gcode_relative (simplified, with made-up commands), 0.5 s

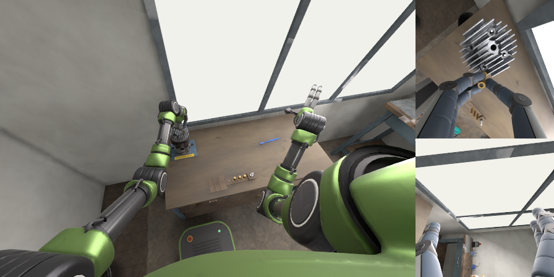R 547 -615 535, 77 -64 0, 0 0 100, 126, tips 0 -87 139, 12 86 140, -12 85 140. L 707 7 310, -1 0 -100, 78 -62 -1, 1, tips 0 8 145, 12 -9 147, -12 -11 146. Base. Camera 105 -17 1029, 56 -12 -82, -22 -98 0

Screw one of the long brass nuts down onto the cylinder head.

T1 G91 G1 X0.0 Y0.0 Z0.0 A0.0 B0.0 C0.0 S125.6
T2 G91 G1 X1.5 Y2.4 Z-2.0 A0.3 B0.0 C2.3 S0.0
